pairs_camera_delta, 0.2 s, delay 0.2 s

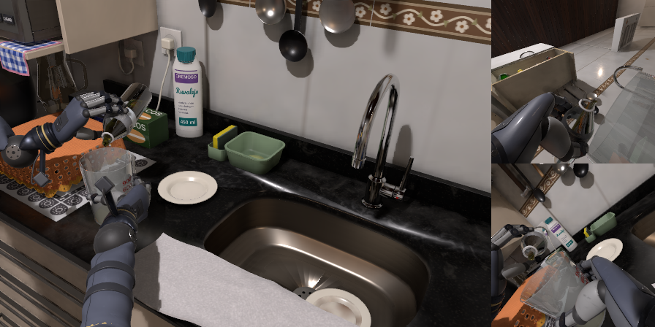R -293 54 973, -69 -19 70, 71 -34 61, 93, tips 15 -7 124, 21 103 125, 4 100 126, -12 97 122, -28 97 106. L -287 -99 991, 83 -8 56, -38 67 65, 55, tips 18 -8 124, 22 -79 125, 3 -78 126, -12 -74 121, -27 -73 109. Camera 635, 3 -86 -51

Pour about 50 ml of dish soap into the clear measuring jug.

R: position x=+0 y=+0 z=+0 rotation rx=+0.0 ry=+0.0 rz=+0.1 grip=-15 thumb thumb_x=+1 thumb_y=+18 thumb_z=+2 index index_x=+0 index_y=-7 index_z=+2 middle middle_x=+0 middle_y=-6 middle_z=+0 ring ring_x=+0 ring_y=-2 ring_z=+0 little little_x=+0 little_y=+1 little_z=+0 | L: position x=+0 y=-1 z=-1 rotation rx=+1.2 ry=+0.2 rz=-0.3 grip=-15 thumb thumb_x=+0 thumb_y=-36 thumb_z=-7 index index_x=-1 index_y=+19 index_z=-3 middle middle_x=+1 middle_y=+11 middle_z=-3 ring ring_x=+0 ring_y=+3 ring_z=-1 little little_x=+0 little_y=+0 little_z=+0
